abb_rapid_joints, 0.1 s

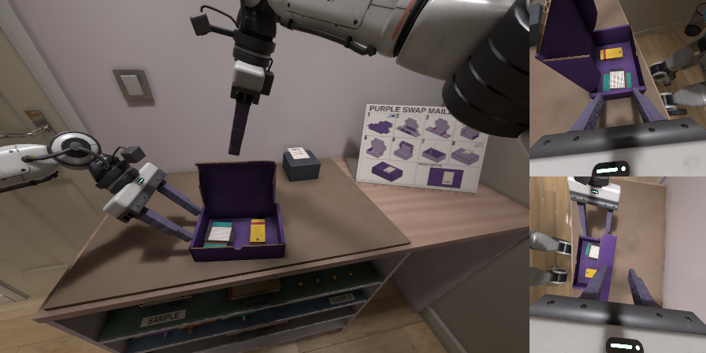R joints 120 -4 -98 45 -55 89 -44, 535 81 259, 8 27 -96, 99 8 11, 50. L joints 107 67 -109 106 -54 62 -57, 445 196 79, 5 -60 -80, -100 -8 0, 70. Torso joints 251. Base. Camera 156 2 436, 81 2 -59, 3 -100 0
T_ROB_R: MoveAbsJ [119.9,-4.0,-98.2,45.3,-55.2,88.7,-44.0], vmax, fine, tool0;
T_ROB_R: g_MoveTo 50.0;
T_ROB_L: MoveAbsJ [107.0,66.7,-109.3,105.9,-54.1,61.6,-57.0], vmax, fine, tool0;
T_ROB_L: g_MoveTo 69.5;
Set_torso [250.9];
Set_base [0.0,0.0,0.0];

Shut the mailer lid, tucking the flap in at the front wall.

T_ROB_R: MoveAbsJ [119.7,-4.6,-98.2,43.9,-55.2,89.2,-44.7], vmax, fine, tool0;
T_ROB_L: MoveAbsJ [106.6,66.1,-110.0,105.9,-55.3,61.2,-56.5], vmax, fine, tool0;
T_ROB_L: g_MoveTo 69.8;
